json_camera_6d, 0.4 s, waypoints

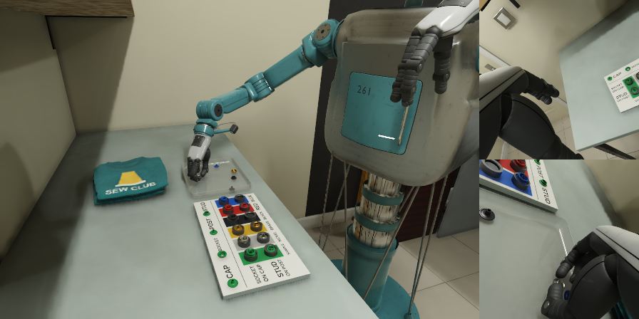R -124 62 901, -2 93 38, -38 34 -86, 3, tips 17 33 106, 18 59 108, 6 43 71. L 272 -103 430, 0 91 41, 83 -22 51, 96, tips 15 12 123, 21 -106 124, 4 -106 125. Base. Camera 429, 0 -91 -41
{"right": {"position": [-0.124, 0.062, 0.901], "rotation": [0.924, 0.159, -0.349, -0.383, 0.341, -0.859], "gripper": 0.003, "thumb": [0.017, 0.033, 0.106], "index": [0.018, 0.059, 0.108], "middle": [0.006, 0.043, 0.071]}, "left": {"position": [0.272, -0.103, 0.430], "rotation": [-0.558, -0.339, 0.757, 0.830, -0.225, 0.511], "gripper": 0.096, "thumb": [0.015, 0.012, 0.123], "index": [0.021, -0.106, 0.124], "middle": [0.004, -0.106, 0.125]}, "base": [0.000, 0.000, 0.000]}

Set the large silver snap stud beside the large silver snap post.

{"right": {"position": [-0.093, 0.059, 0.834], "rotation": [0.924, 0.152, -0.351, -0.382, 0.339, -0.860], "gripper": 0.001, "thumb": [0.017, 0.034, 0.106], "index": [0.019, 0.056, 0.108], "middle": [0.006, 0.043, 0.070]}, "left": {"position": [0.272, -0.103, 0.430], "rotation": [-0.558, -0.339, 0.757, 0.830, -0.224, 0.511], "gripper": 0.096, "thumb": [0.015, 0.012, 0.123], "index": [0.021, -0.106, 0.124], "middle": [0.004, -0.106, 0.125]}, "base": [0.000, 0.000, 0.000]}
